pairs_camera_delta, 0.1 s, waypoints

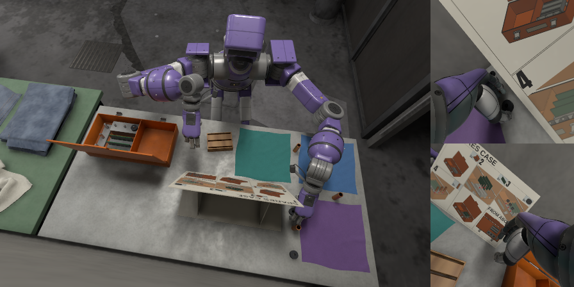R -74 -16 890, -1 46 89, -7 89 -46, 32, tips 15 23 124, 24 70 125, 7 71 125, -10 41 66. L 315 266 901, -1 46 89, 24 -86 45, 42, tips 15 -18 124, 24 -75 125, 6 -75 125, -10 -40 66. Base. Camera 955, 1 -46 -89

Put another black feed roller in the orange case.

R: thumb thumb_x=+0 thumb_y=+1 thumb_z=+0 index index_x=+0 index_y=-1 index_z=+0 middle middle_x=+0 middle_y=-1 middle_z=+0 ring ring_x=+0 ring_y=+0 ring_z=+0 | L: position x=+1 y=+3 z=+5 grip=-1 thumb thumb_x=+0 thumb_y=+0 thumb_z=+0 middle middle_x=+0 middle_y=+0 middle_z=+0 ring ring_x=+1 ring_y=+0 ring_z=+0 | base forward=+0 left=+0 turn_left=+0.0
